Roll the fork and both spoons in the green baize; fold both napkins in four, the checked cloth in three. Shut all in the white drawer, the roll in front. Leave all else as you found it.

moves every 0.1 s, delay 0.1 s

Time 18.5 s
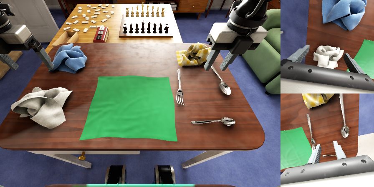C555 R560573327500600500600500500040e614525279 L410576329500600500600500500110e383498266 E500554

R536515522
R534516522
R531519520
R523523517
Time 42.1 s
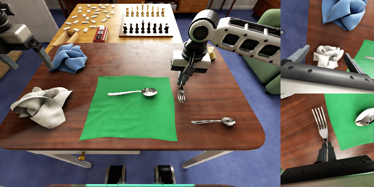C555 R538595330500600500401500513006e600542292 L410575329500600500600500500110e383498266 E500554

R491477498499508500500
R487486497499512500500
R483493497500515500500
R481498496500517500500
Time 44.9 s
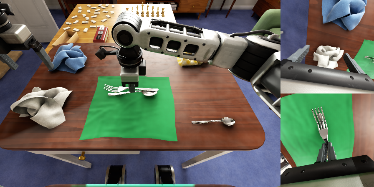C555 R492595320499600500499500600006e562548306 L410575329500600500600500500110e383498266 E500554

R500503500
R500501500
hold
hold
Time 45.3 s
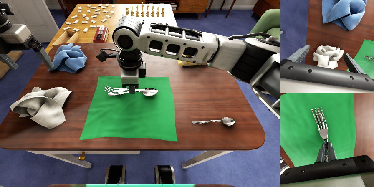C555 R492596320499600500499500600006e562548305 L410575329500600500600500500110e383498266 E500554

R500500500500500499522
hold
hold
hold
hold
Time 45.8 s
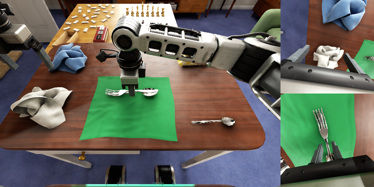C555 R492596320500600500499500600028e562548306 L410575329500600500600500500110e383498266 E500554

hold
R500494500
R500488500
R503479499
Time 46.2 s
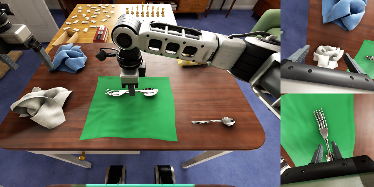C555 R492594320500600500499500600028e562547306 L410575329500600500600500500110e383498266 E500554

R507474497
R516477493e515486501
R525484490e526483499
R534492486500501500500e536485495
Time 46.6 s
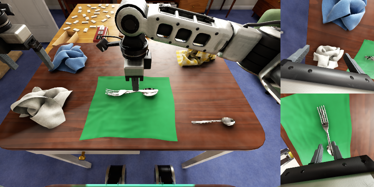C555 R497585318500600500499500600028e565543306 L410575329500600500600500500110e383498266 E500554

R540498483
R542501482
R542501483
R542501483
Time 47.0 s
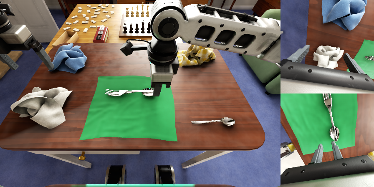C555 R516584310500600500500500600028e587540300 L410575329500600500600500500110e383498266 E500554

R542501482
R542501482
R542501483
R542501483
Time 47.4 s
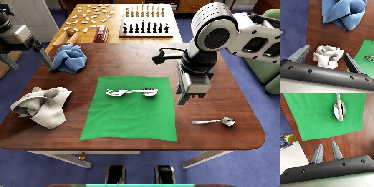C555 R534584303500600500500500600028e605540288 L410575329500600500600500500110e383498266 E500554

R542501483500501500500
R541504483
R537507484
R530513487
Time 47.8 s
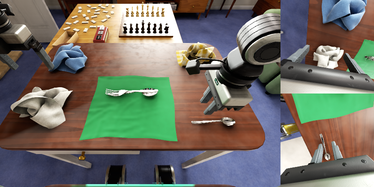C554 R552586295499600501501499600028e619537270 L410575329500600500600500500110e383498266 E500554

R522518490
R514518493
R507513496
R503507499
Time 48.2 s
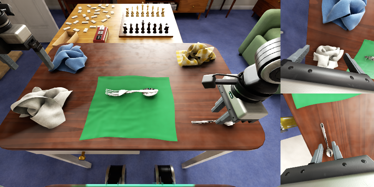C554 R559592292500600500501500600028e624537261 L410575329500600500600500500110e383498266 E500554

hold
hold
hold
R500502500
R501504500
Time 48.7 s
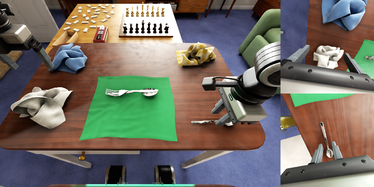C555 R559594292500600500501500600028e624538260 L410575329500600500600500500110e383498266 E500554

R503508499
R505510499500499500500
R505512499
R505511500
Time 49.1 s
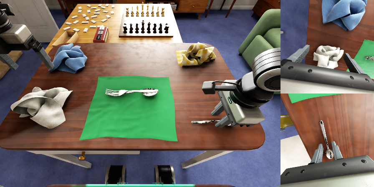C555 R560597292500600500500500600028e624538259 L410575329500600500600500500110e383498266 E500554

R504508500
R502505500500499500500
R501503500
hold
